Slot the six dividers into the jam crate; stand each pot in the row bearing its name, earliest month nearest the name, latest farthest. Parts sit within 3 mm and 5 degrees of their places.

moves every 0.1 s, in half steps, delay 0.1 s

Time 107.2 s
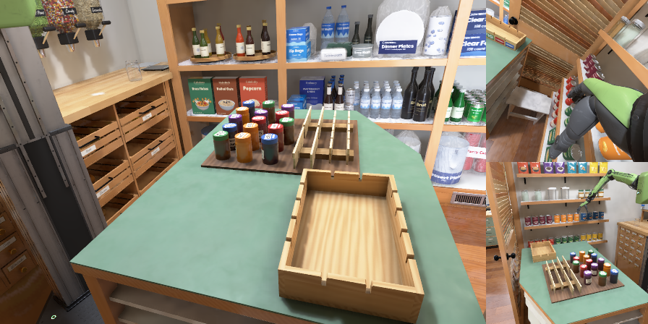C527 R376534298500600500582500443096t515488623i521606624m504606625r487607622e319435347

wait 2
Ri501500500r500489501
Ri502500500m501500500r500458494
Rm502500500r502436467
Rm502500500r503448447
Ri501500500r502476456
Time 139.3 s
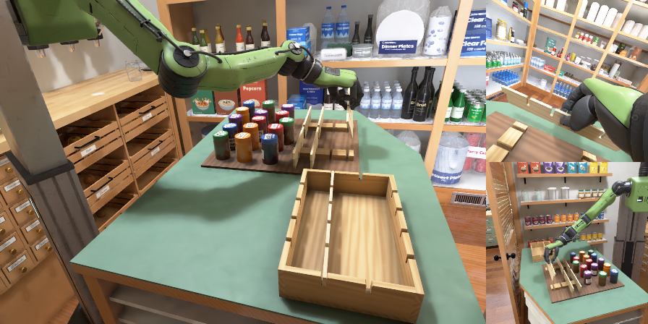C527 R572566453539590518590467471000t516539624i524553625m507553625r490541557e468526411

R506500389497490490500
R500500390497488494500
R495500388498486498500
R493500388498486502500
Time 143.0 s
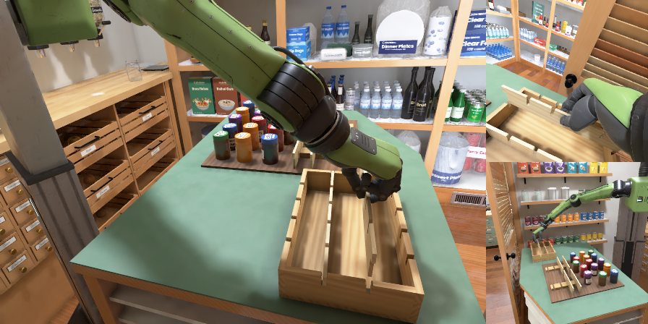C527 R548572354513596525596494472000t516539624i524553625m507553625r490541557e464490377

R500536500e500536500
R500522500e500524500
R500506500
hold
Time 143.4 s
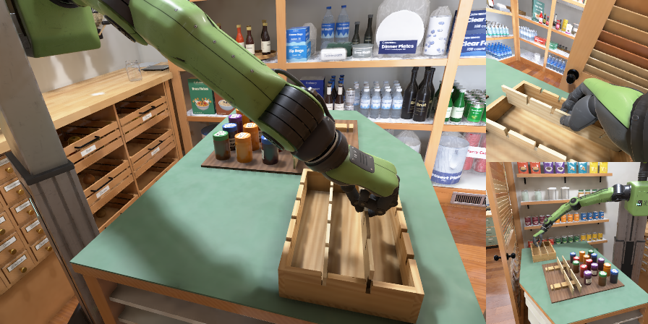C527 R548579354513596525596494472000t516539624i524553625m507553625r490541557e464496377

hold
hold
hold
R500506500e500506500
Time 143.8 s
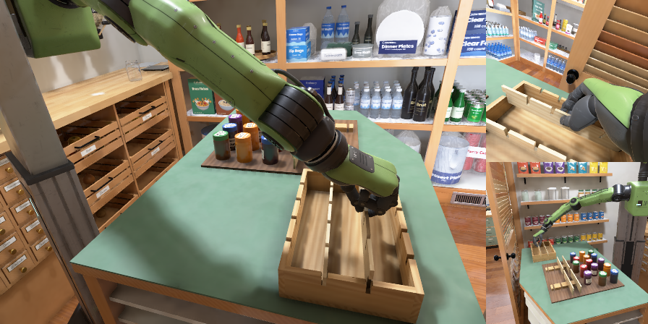C527 R548578354513596525596494472000t516539624i524553625m507553625r490541557e464496377

R500518500e500518500
R500530500e500530500
R500534500e500534500
R500526500e500526500
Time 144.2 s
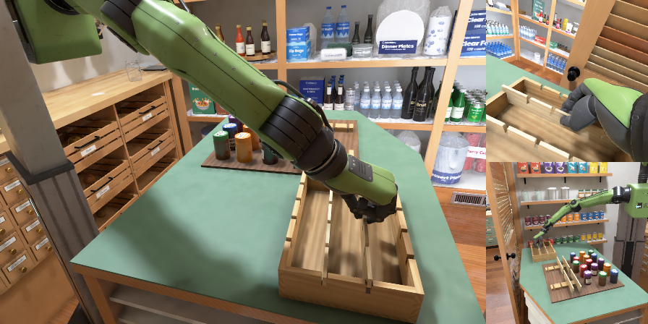C527 R548583354513596525596494472000t516539624i524553625m507553625r490541557e464500377

R500512500
hold
hold
hold
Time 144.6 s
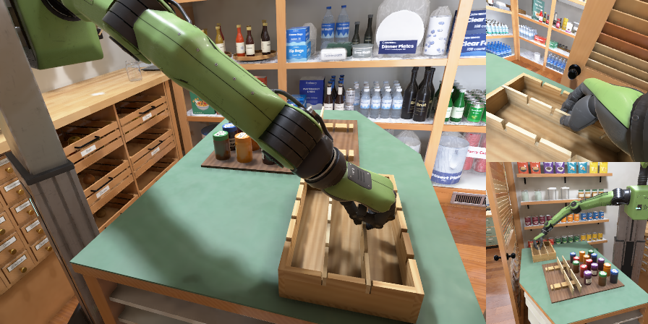C527 R548585354513596525596494472000t516539624i524553625m507553625r490541557e464503377

hold
Rt502513496i498493498m499493497
Rt500503499i500498499m500498499
Rt500499500i500501500m500501500
Rt500498500i500503500m500502500
Rt500497500i500504500m500504500
Rt500495500i500506500m500507500r500500501
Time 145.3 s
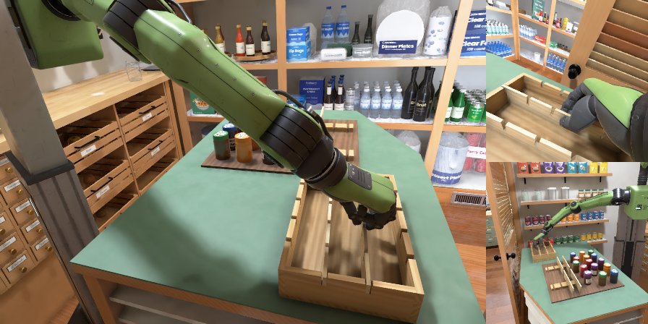C527 R548585354513596525596494472004t516536624i524556626m506555626r490541557e464503377

Rt500494500i500506500m500508500r500499504
Rt500496500r500499506
Rr500499506
Ri500501500r500500504
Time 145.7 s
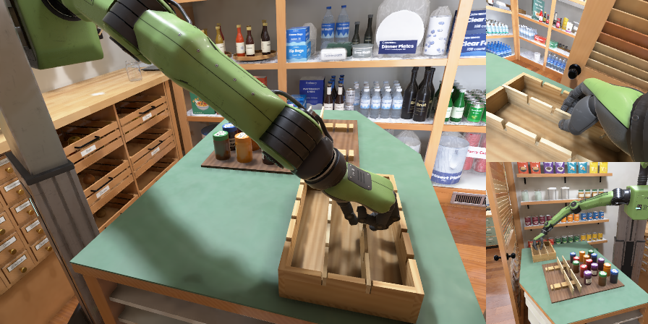C527 R548585354513596525596494472017t515531624i524562625m506563626r490540562e464503377

Rr500500503
hold
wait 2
R500498500m500499500
R500486500e502488500
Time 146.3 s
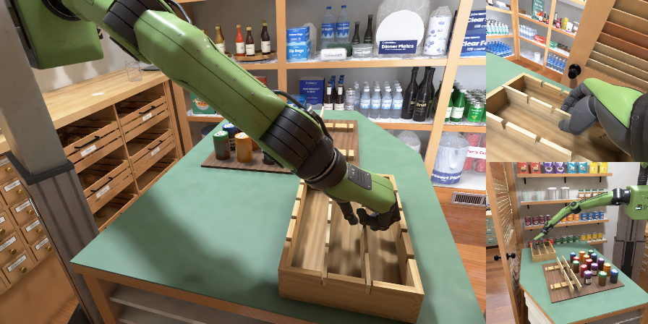C527 R548585354513596525596494472017t516531624i524562625m506563626r490540566e464503377

R500470500e500470500
R500454502e502456500
R498446502e502450500
R498448502e502450500
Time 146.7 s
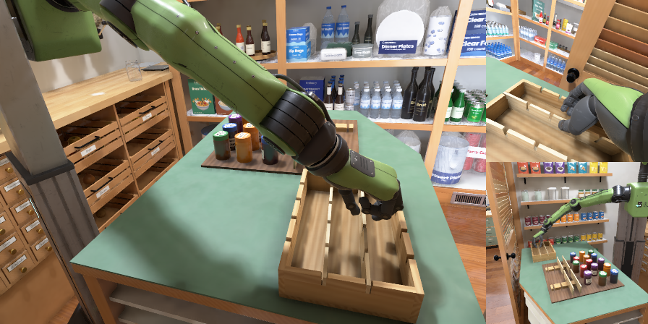C527 R548579354513596525596494472017t516531624i524562625m506562626r490540566e464498377

R498458500e498456498
R498476500e498472498
hold
hold
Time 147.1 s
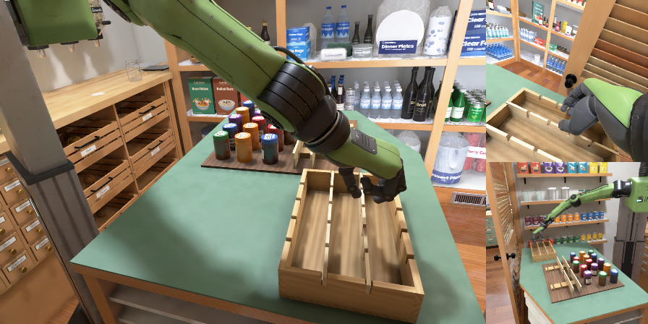C527 R548571354513596525596494472017t516531624i524562625m506562626r490540566e464489377

hold
hold
hold
B500500505
B500500520
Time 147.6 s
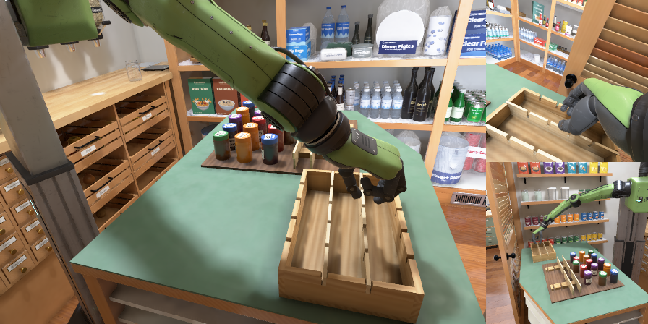C527 R548571354513596525596494472017t516531624i524562625m506562626r490540566e464489377

R500498502 B500500537
R503498506 B500500547
B500500544
B500500529
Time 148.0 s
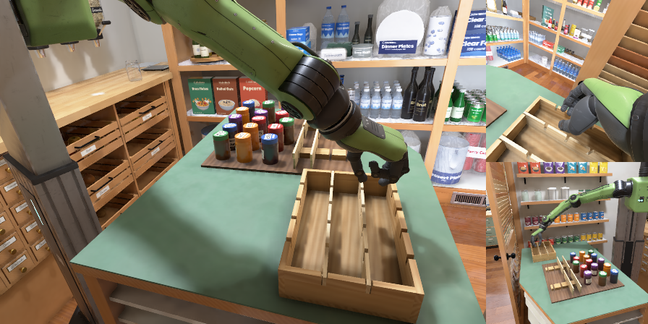C527 R556571370511596526598494480017t516531624i524562625m506562626r490540566e471489386

hold
R495500492
hold
hold
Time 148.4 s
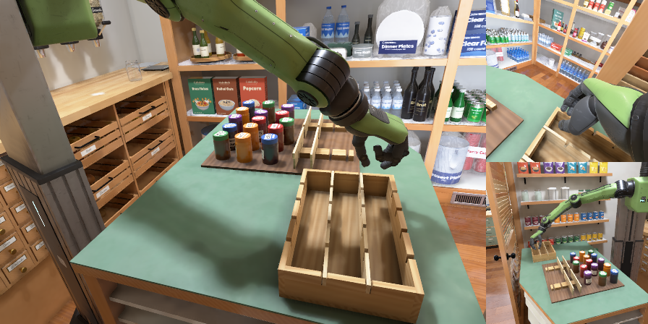C527 R561571380509596526599494485017t516531624i524562625m506562626r490540566e474489391

hold
hold
hold
hold
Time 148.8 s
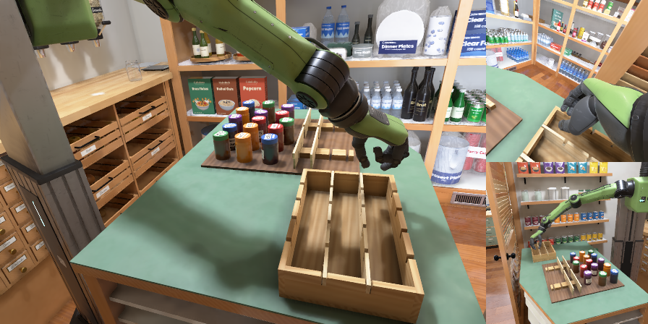C527 R561571380509596526599494485017t516531624i524562625m506562626r490540566e474489391

R510502519500498496500
R520504542499496490500
R533504571499494486500
R539502589496494482500
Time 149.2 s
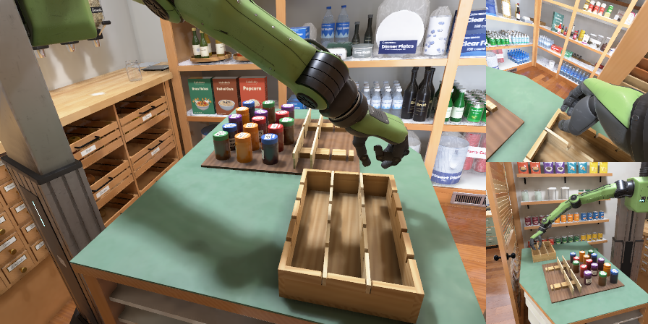C527 R563572383512596526599491487017t516530624i524562625m506562626r490540566e474490391

R542500601496494478500
R538500603498498478500
R532500605500502478500
R528498610500504480500
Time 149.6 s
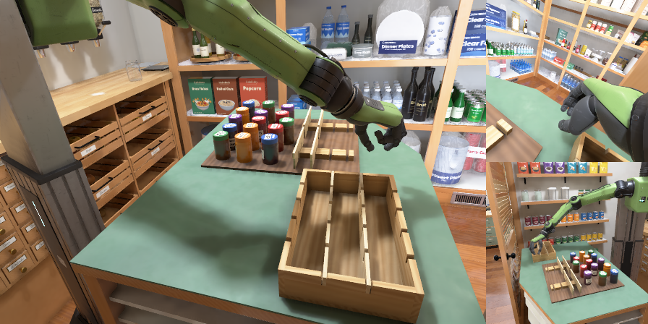C527 R571572403524594525597477490017t516530624i524562625m506562626r490540566e475493394

R521498611498508482500
R515498613499510486500
R507500614499512490500
R499500615499514494500
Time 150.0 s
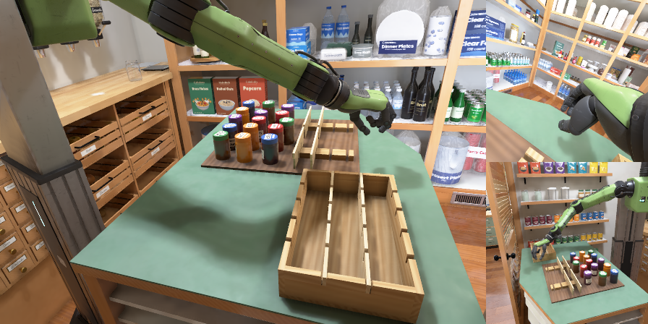C527 R577572425537590522593465486017t516530624i524562625m506562626r490540566e475502397

R493498613498516498500
R486496610496516504500
R480498608495514511500
R474498607495514515500
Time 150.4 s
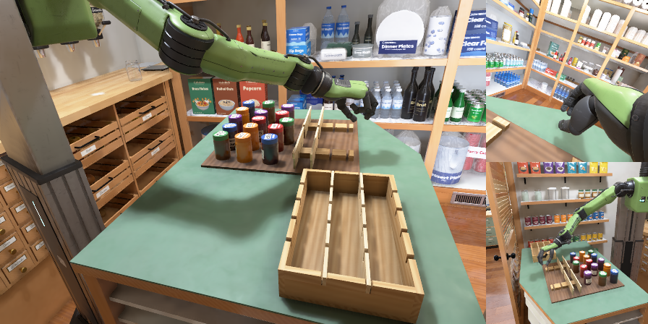C527 R575572449541590516590464476017t516530624i524562625m506562626r490540566e474516408

R466502606494514521500
R457506602494510527500
R453512597493506531500
R452514587493502531500
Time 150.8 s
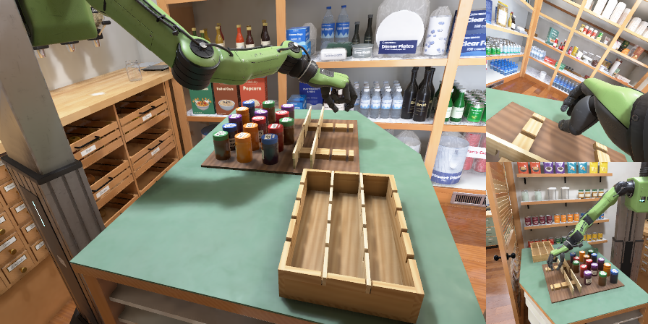C527 R568572470529595510592476469017t516530624i524562625m506562626r490540566e474527426

R460512568494500527500
R470510547496498518500
R484504524
hold
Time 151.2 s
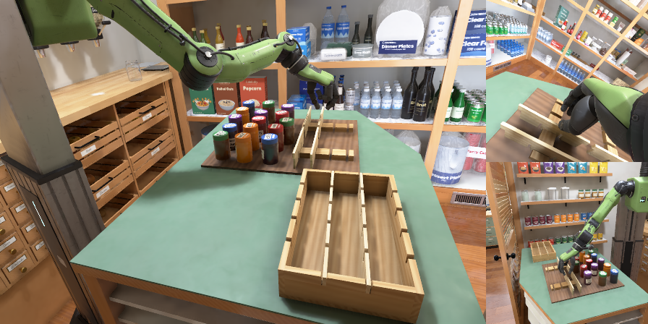C527 R560575485511599505595491469017t516530624i524562625m506562626r490540566e474531441

R500500500500500502500
hold
R500500502500500500500
R500502500
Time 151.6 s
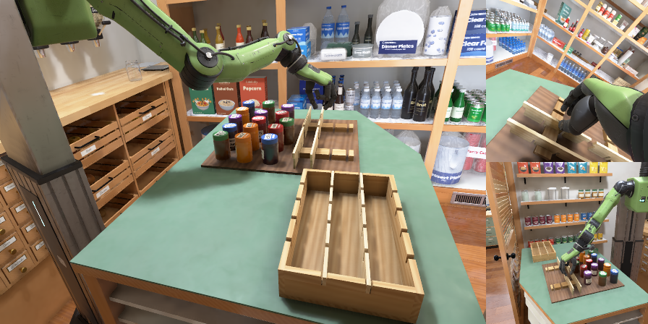C527 R559575486509599505595493469017t516530624i524562625m506562626r490540566e474531442

R500512500502500500500
R500526500504500500500
R500538500506500499500
R502540500506500499500
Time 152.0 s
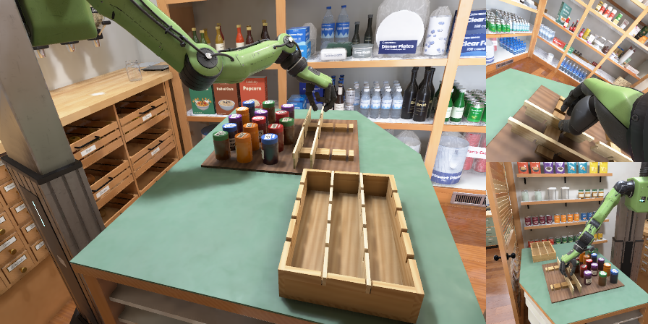C527 R559577486509599506595493469017t516530624i524562625m506562626r490540566e473532442

R502536500506500499500
R500528500506500499500
R498516500
hold
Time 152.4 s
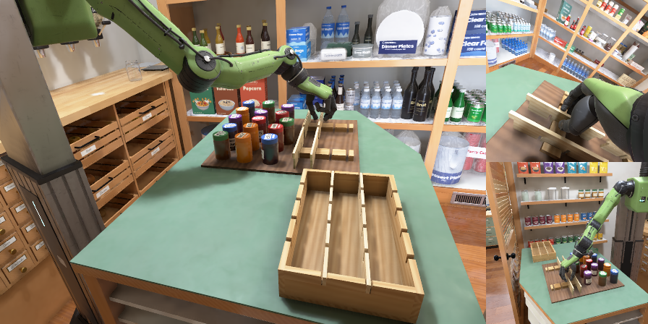C527 R559585486510599510595494469017t516530624i524562625m506562626r490540566e472533443

hold
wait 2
R500498498
hold
hold
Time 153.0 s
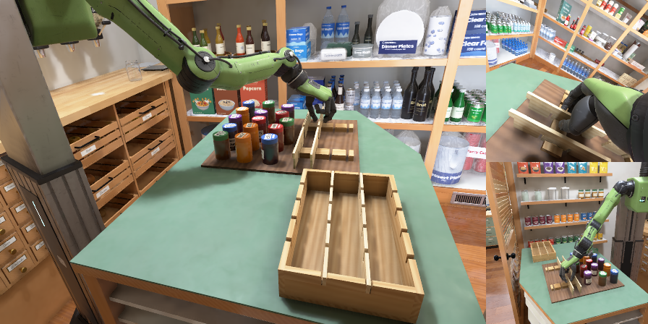C527 R559586486510599511595494469017t516530624i524562625m506562626r490540566e472533443

hold
R500500500t499505500i500495500m500494500
hold
Rt500505500i500494500m500494500
R500500500500500500500t500505500i500494500m500494500
Rt500505500i500494500m500494500
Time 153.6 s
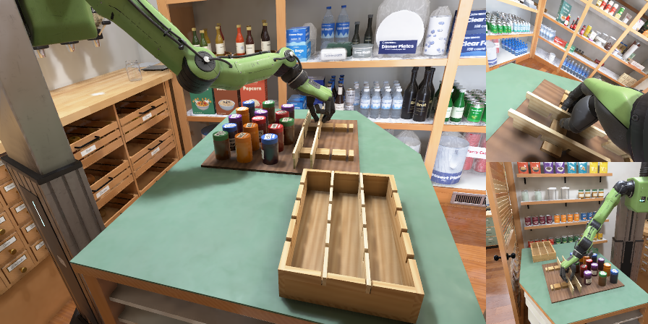C527 R559586486510599511595494469007t515535624i524558626m506557626r490540566e472533443

Rt500505500i499494500
Rt501505498i499498499m500497498
Rt501513495i498495497m499494496r500500498
Rt502521491i498491495m499490494r500500497
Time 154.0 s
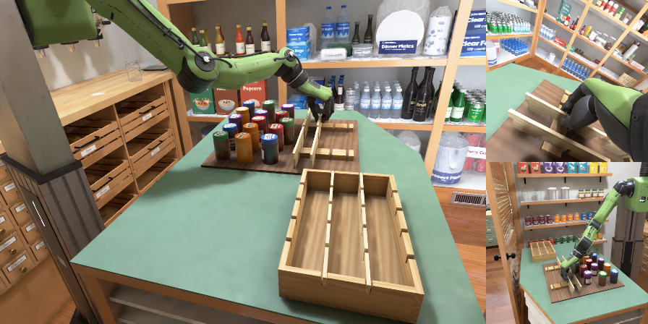C527 R559585486510599511595494469002t515537625i524553627m507554627r490540566e472533443

Rt502521491i498490495m499490494
Rt503521492m499489494r500500497
Rt504520492i497490496
hold
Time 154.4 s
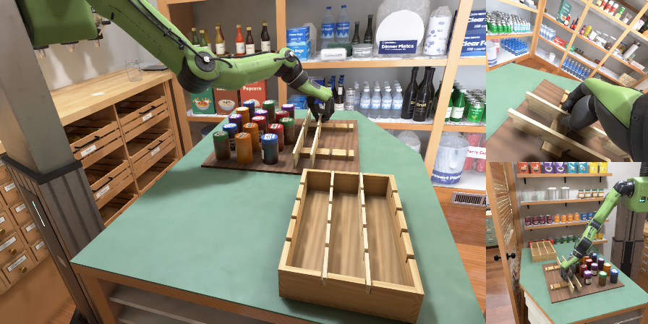C527 R559586486510599511595494469000t515539624i524553625m507553625r490540563e472533443

hold
Rt503520492
hold
hold
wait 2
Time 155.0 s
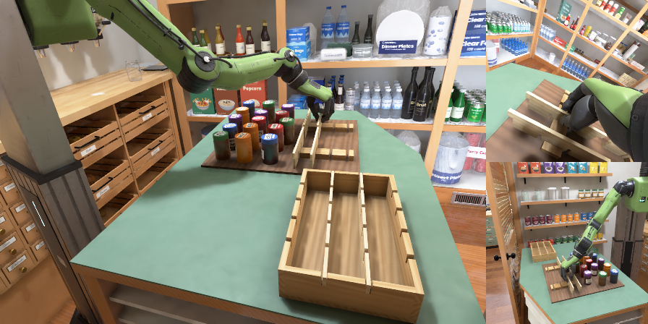C527 R559586486510599511595494469000t516539624i524553625m507553625r490540561e472533443

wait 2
R498482500
R498464500498502498500
R500442500498504496500
R500428500498506496500
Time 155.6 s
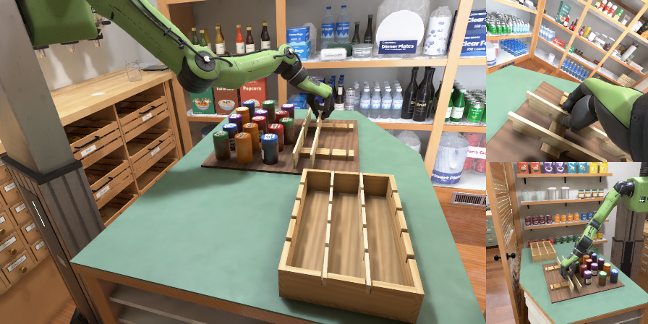C527 R559582486511599510595493468000t516539624i524553625m507553625r490540561e472533442

R500422502498506496500
R498426502498506496500
R500442500498504496500
R500460500498504498500
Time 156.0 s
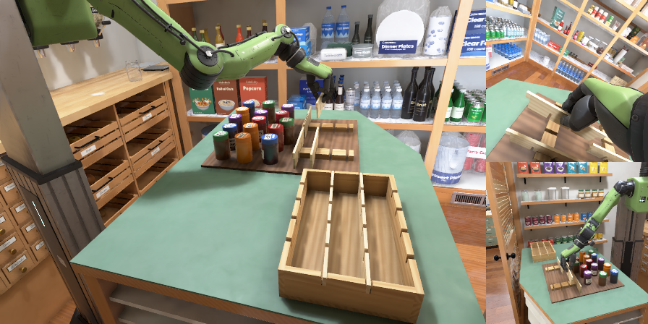C527 R559567486514599508593489465000t516539624i524553625m507553625r490540561e475530440

R500480500
hold
hold
hold
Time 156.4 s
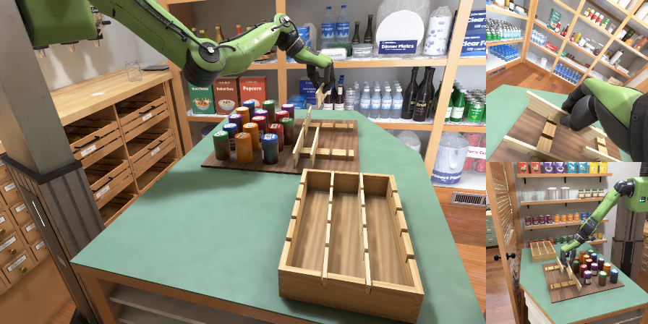C527 R559562485515599506592488463000t516539624i524553625m507553625r490540561e476528440

hold
B500500499
B500500491
B500500477
B500500460
R500500496 B500500446
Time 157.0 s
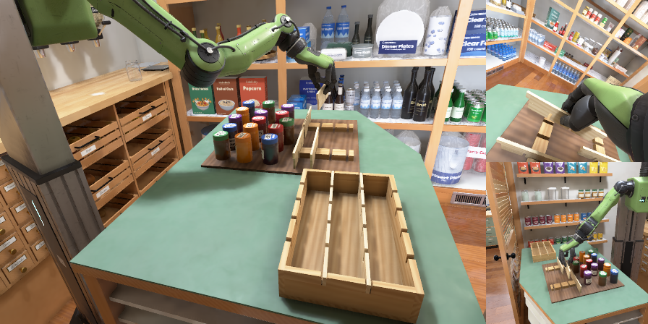C527 R560562481515599506591488461000t516539624i524553625m507553625r490540561e475529437

B500500435
R500500496 B500500429
B500500427
B500500429
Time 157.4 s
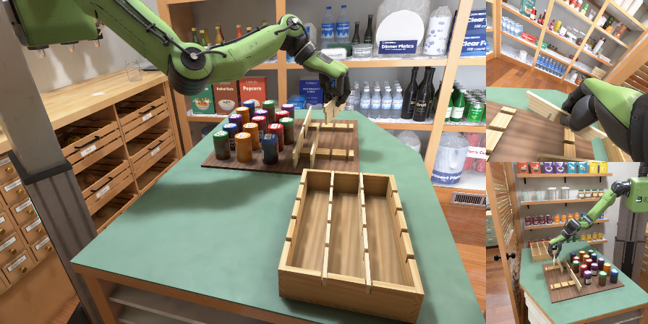C527 R561562446516599503583488445000t516539624i524553625m507553625r490540561e470528419

B500500436
B500500447
R498498502 B500500462
R500498504 B500500478
